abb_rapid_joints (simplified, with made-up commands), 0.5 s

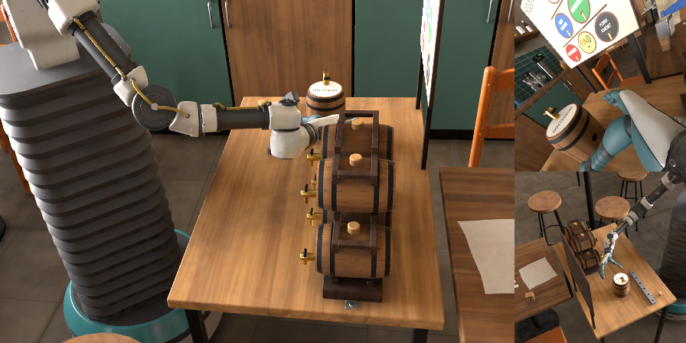R joints 16 35 60 109 -37 -7, 563 -377 117, 48 81 -34, 86 -51 0, 96, tips 15 -22 118, 21 115 119, 4 116 120, -13 117 116, -28 112 97. Torso joints 428. Base. Camera -124 -1454 918, 31 73 -60, 88 -46 -10
MoveAbsJ [15.7,34.7,60.2,109.5,-36.7,-6.7], v10, fine, tool0;
g_MoveTo 96.0;
Set_thumb [14.9,-21.7,117.8];
Set_index [20.8,115.4,118.7];
Set_middle [3.7,115.5,119.5];
Set_ring [-12.6,116.7,116.1];
Set_little [-27.6,111.8,97.0];
Set_torso [427.6];
Set_base [0.0,0.0,0.0];

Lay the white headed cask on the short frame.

MoveAbsJ [17.1,32.7,58.2,109.8,-36.6,-8.7], v40, fine, tool0;
Set_thumb [15.2,-22.6,117.6];
Set_index [21.3,114.7,118.8];
Set_middle [4.5,115.3,119.4];
Set_little [-27.9,113.1,95.7];
Set_base [0.1,0.2,0.0];
